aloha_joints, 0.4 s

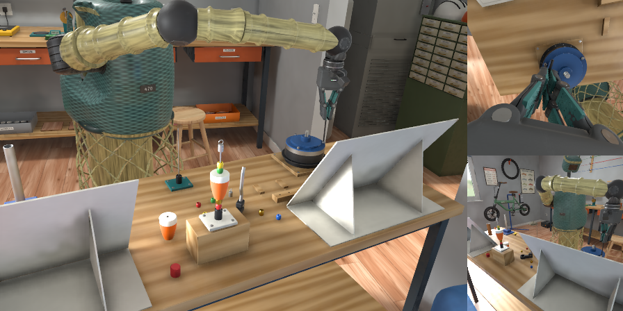R joints 110 -15 76 64 115 82 110, 692 403 183, 1 1 -100, -57 -82 -1, 3. Torso joints 556. Camera 1502 -578 613, -72 54 -44, 58 81 5
[1.917, -0.264, 1.333, 1.118, 2.015, 1.430, 1.914, 0.03, 0.556]

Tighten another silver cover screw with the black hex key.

[1.966, -0.299, 1.244, 1.077, 2.119, 1.386, 2.702, 0.00, 0.556]
